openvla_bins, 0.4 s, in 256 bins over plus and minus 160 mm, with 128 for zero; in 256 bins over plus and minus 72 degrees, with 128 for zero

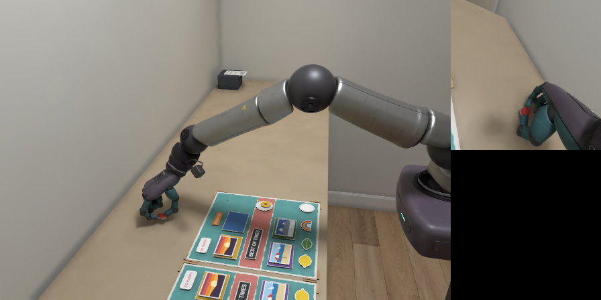R -174 184 1084, 2 89 45, -92 19 -34, 10, tips 18 29 107, 18 63 109, 7 44 63, -10 42 57, -22 41 51. Base. Camera 1439, -2 -90 -45

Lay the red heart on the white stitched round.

197 110 129 129 155 142 0 128 128 128 128 128 128 128 128 128 128 128 128 128 129 127 128 128 128
